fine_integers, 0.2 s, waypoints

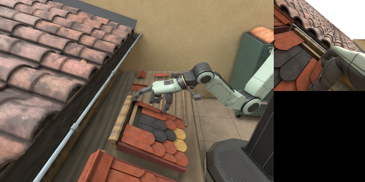R 729 -38 1009, 38 -14 -91, 88 -26 40, 82, tips 20 -2 149, 27 50 76, 5 149 145, -13 45 71. Base. Camera 862 491 1468, -10 -83 -55, -98 18 -10
72937,-3820,100869,22323,16494,3182,8194,1972,-158,14854,2744,5004,7649,533,14887,14545,-1320,4518,7058,0,0,0

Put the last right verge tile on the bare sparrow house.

72434,-4336,101069,21790,16112,3609,8129,1952,-143,14856,2745,4963,7780,535,14915,14521,-1297,4370,7193,-44,0,-4
